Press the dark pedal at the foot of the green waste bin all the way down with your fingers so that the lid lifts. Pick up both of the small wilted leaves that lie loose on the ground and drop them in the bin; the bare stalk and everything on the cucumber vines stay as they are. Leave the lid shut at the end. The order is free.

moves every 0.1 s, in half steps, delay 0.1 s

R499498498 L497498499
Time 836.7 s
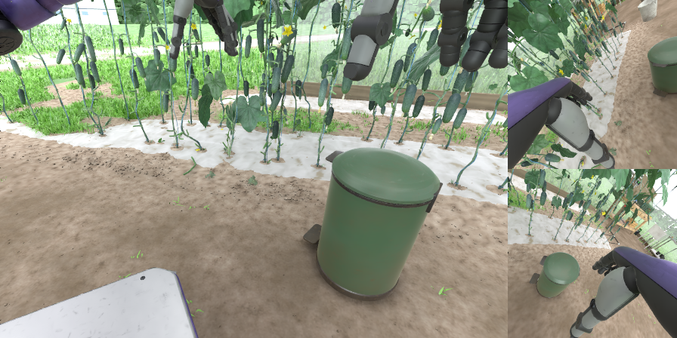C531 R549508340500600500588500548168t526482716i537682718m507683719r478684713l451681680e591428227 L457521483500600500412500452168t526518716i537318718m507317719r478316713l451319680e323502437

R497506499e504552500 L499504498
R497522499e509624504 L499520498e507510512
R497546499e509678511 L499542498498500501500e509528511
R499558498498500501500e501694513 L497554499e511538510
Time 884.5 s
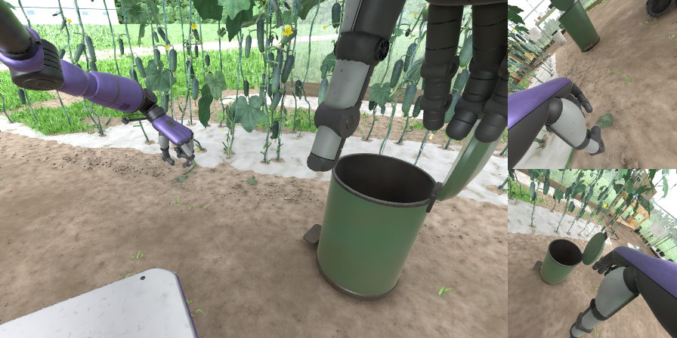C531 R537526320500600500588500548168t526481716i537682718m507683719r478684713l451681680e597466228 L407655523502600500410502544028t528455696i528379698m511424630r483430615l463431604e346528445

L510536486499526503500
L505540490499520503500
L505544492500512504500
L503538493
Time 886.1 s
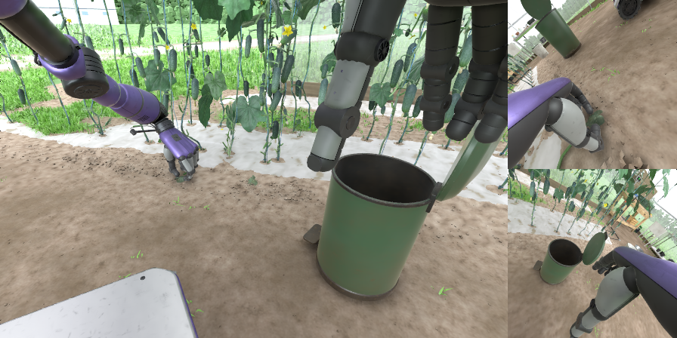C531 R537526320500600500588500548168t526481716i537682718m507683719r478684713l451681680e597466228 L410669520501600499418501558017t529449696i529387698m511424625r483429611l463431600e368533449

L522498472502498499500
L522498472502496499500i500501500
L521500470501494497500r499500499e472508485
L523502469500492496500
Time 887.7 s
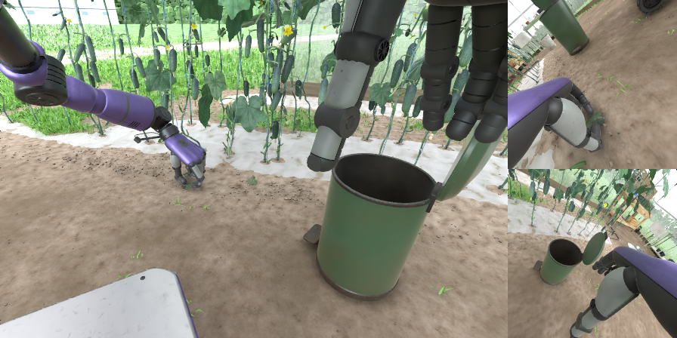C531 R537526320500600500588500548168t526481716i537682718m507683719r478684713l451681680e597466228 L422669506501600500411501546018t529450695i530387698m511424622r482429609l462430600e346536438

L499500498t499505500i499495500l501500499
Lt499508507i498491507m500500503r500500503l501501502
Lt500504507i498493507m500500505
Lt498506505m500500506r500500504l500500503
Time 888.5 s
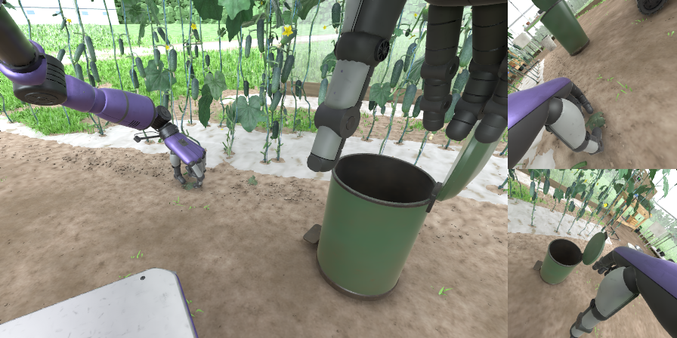C531 R537526320500600500588500548168t526481716i537682718m507683719r478684713l451681680e597466228 L422668506501600499411501547031t525459702i528381704m511424629r483430615l462431604e346536438

Lt496514498i498491503
L499506498t502502499i498490503
L499506498t504496501
Lt504492501i498490503
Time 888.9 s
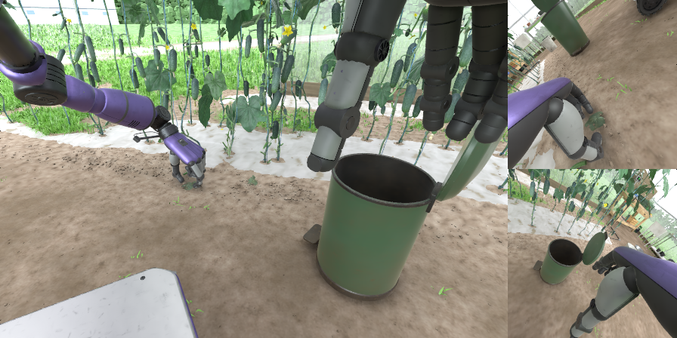C531 R537526320500600500588500548168t526481716i537682718m507683719r478684713l451681680e597466228 L421668506501600499412502547038t525466701i527379704m511424630r483430616l463432604e346536438

L501510497t503492500i498490503
L501514497t501494500
L501514497t501496500i498490503
Lt500498501i497489503
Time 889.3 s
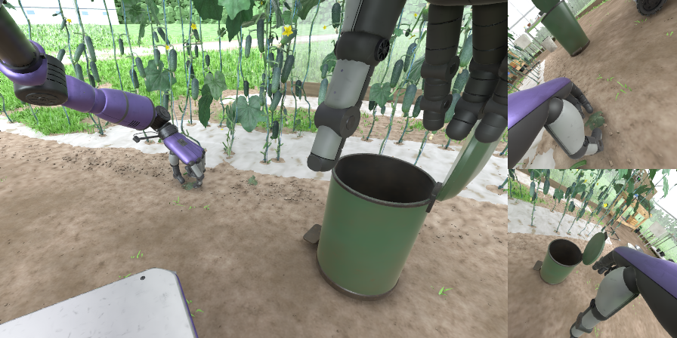C531 R537526320500600500588500548168t526481716i537682718m507683719r478684713l451681680e597466228 L421668506502600499412502547032t527459701i527378704m511424630r483430616l463432604e346536438

hold
hold
Lt501498500i500498497
L502516496t502495494i501503494
Li502506494
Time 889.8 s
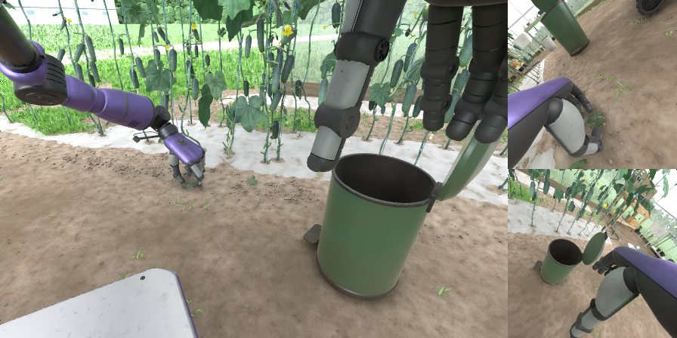C531 R537526320500600500588500548168t526481716i537682718m507683719r478684713l451681680e597466228 L421669506501600500411501547031t528458700i528377701m511424630r483430616l463432604e346536438

Li501507497
Li501505499
Li500505500
Lt500498500i500505500
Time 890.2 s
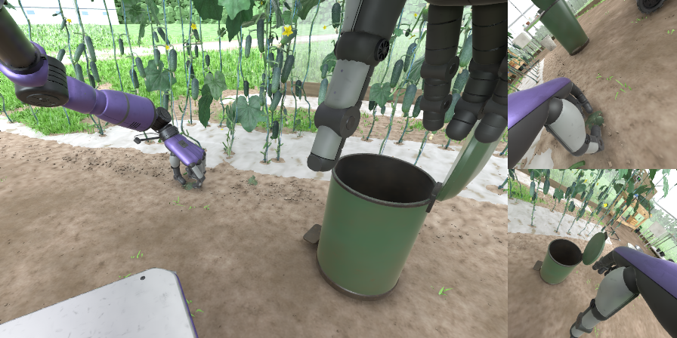C531 R537526320500600500588500548168t526481716i537682718m507683719r478684713l451681680e597466228 L422670505501600499411501546024t529454696i529383698m511424630r483430616l463432604e346537438

Li500505500
Lt500497500i500505500
Lt501497500i501505500
Lt501494500i501505500
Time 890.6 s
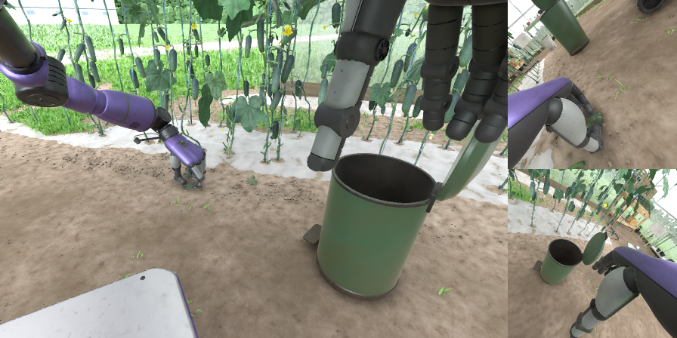C531 R537526320500600500588500548168t526481716i537682718m507683719r478684713l451681680e597466228 L422670505501600499411501546019t529451696i529387698m511424630r483430616l463432604e346537438

Lt500495500i500505500
Lt500500499i500501500
Lt500499499i500503499m500499497r500500497l501499498
L497502499t501498499i501504498m500501494r500500495l501499495
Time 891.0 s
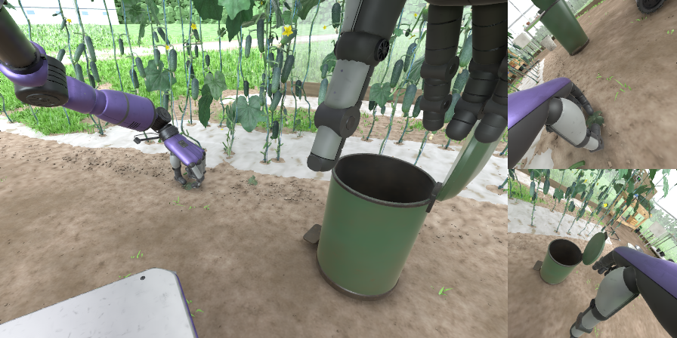C531 R537526320500600500588500548168t526481716i537682718m507683719r478684713l451681680e597466228 L422670505501600499411501546017t529449695i530389698m511424629r483430615l463432604e346537438

Lt501496499m500501494r500500495
L497498499m500500494r500500495l501499496
L497494499i500504499m500500494r500499495l501499496
L499488498m500500495r500499495l501499496
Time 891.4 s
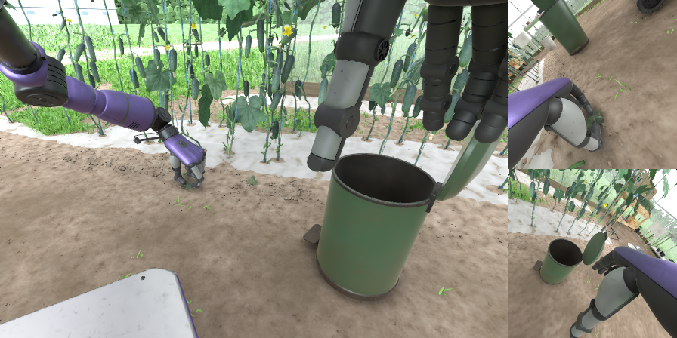C531 R537526320500600500588500548168t526481716i537682718m507683719r478684713l451681680e597466228 L421670505501600499411501546016t529449695i530389698m511424620r483430608l463430597e346536438

L500480500t500496499m500500495r500499495l500499496
L497476499m500499496r499499496l500499496
L499470498
L499466498m500498498r499498498l500499498
